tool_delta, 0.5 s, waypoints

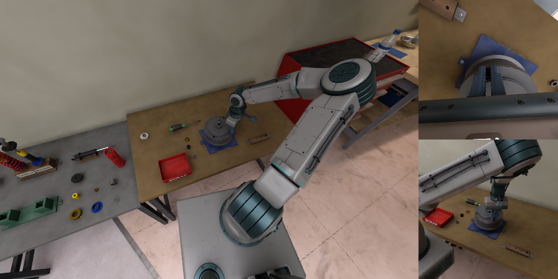R 124 681 529, -1 100 -1, -55 -1 -83, 8. Base. Head -12 55. Camera 796, 0 82 57, 100 0 0

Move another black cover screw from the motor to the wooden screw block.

R499498498500501418492 B500500500 E500500
